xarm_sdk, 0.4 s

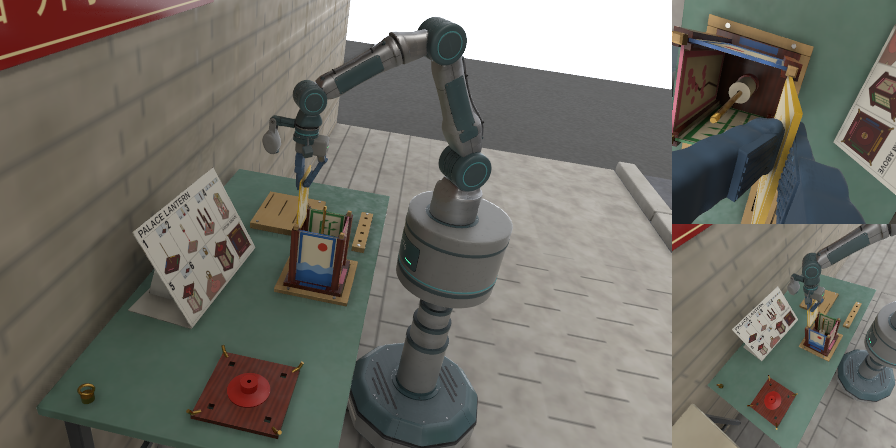R 551 46 329, 0 0 -100, 91 -42 0, 3. Base. Camera 839 1304 985, -26 -82 -51, -96 24 11
arm.set_servo_cartesian([550.6, 46.5, 329.2, 179.9, -0.2, 65.3])
arm.set_gripper_position(25)
base.move(0.0, 0.0, 0.0)

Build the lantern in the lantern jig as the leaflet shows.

arm.set_servo_cartesian([550.9, 46.2, 249.4, 180.0, -0.1, 65.3])
arm.set_gripper_position(0)
base.move(0.0, -0.2, 0.0)
